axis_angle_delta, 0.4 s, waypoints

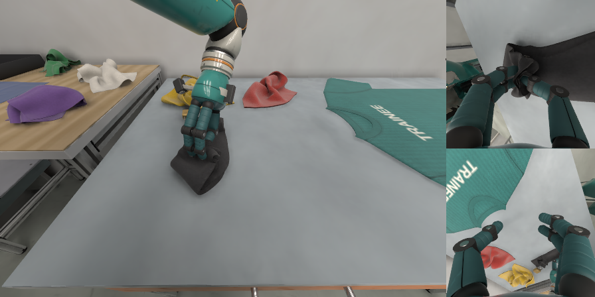R 410 -360 359, 0 1 -100, -82 58 1, 60, tips 0 -39 146, 12 38 147, -12 38 147. L 410 30 195, -52 24 -82, 74 -37 -57, 0, tips 0 7 142, 12 -10 146, -12 -10 146. Base. Head -3 43. Camera 191 -4 404, 73 -4 -68, -5 -100 0

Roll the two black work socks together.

right position: 0.0 0.0 0.0; gripper: 6.0; thumb: 0.0 0.0 0.0; index: 0.0 0.1 0.0; middle: 0.0 0.0 0.0
left position: 0.2 -0.1 0.1; gripper: 3.6; thumb: 0.0 2.1 0.3; index: 0.0 -1.5 0.1; middle: 0.0 -1.5 0.1
base: 0.0 0.0 0.0
